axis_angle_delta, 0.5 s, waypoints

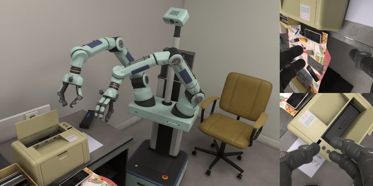R 751 -353 325, 38 0 -93, 37 -92 15, 18, tips 0 -24 176, 15 16 178, -15 16 178. L 660 -172 251, 63 4 -78, -78 -4 -63, 90, tips 0 57 177, 15 -55 178, -15 -55 178. Camera 1659 482 947, -84 -36 -41, -43 90 8

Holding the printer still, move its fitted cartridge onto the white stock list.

right position: 9.4 -2.1 -4.3; rotation: -0.03 -0.12 -0.99 27.3; gripper: 0.9; thumb: 0.0 0.6 0.0; index: 0.0 0.0 0.0; middle: 0.0 0.0 0.0
left position: 2.9 -1.7 -4.3; rotation: -0.03 -0.33 -0.94 18.1; gripper: 9.0; thumb: 0.0 0.0 0.0; index: 0.0 0.0 0.0; middle: 0.0 0.0 0.0
